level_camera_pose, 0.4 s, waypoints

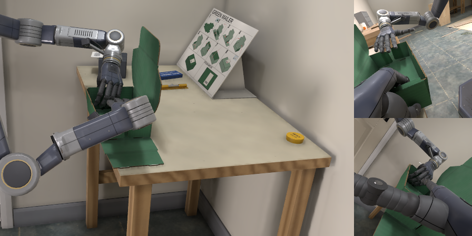R -116 557 1149, -9 91 41, -29 -42 86, 96, tips 122 1 31, 27 143 97, 4 153 102, -18 145 97, -40 123 85. L -210 563 1370, -27 92 -27, -34 18 92, 10, tips 15 -37 123, 22 -60 124, 4 -62 123, -12 -62 121, -27 -63 109. Base. Camera 1389, 4 40 92, 100 -9 0
R471639537491591541471458586096t500500500i500500500m500500500r500500500l500500500 L448641593473592473466518592010t500500500i500500500m500500500r500500500l500500500 B500500500

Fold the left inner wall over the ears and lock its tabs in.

R471639537492591541471458586096t500499500i499500500 L447641592471592472466517592000t504471487i498519493m500506499r500502499l500503499
